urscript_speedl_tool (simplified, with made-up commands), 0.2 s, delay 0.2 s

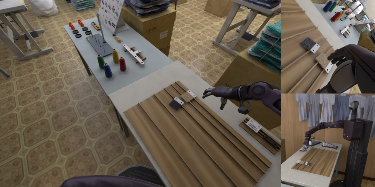R 346 524 325, 4 100 5, -70 0 72, 77, tips 13 -6 104, 17 85 105, 3 84 105, -11 85 102, -24 84 88. Base. Head 15 54. Camera 1437, 0 81 58, 100 0 0

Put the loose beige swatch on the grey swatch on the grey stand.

speedl(in_tool([-0.025, 0.190, 0.123, -0.02, 0.02, 0.30]), a=5)
rq_move(10)
set_thumb([0.000, 0.000, 0.000])
set_index([0.000, 0.000, 0.000])
set_middle([0.000, 0.000, 0.000])
set_ring([0.000, 0.000, 0.000])
set_little([0.000, 0.000, 0.000])
set_base([0.000, 0.000, 0.00])
set_head([0.00, 0.00])
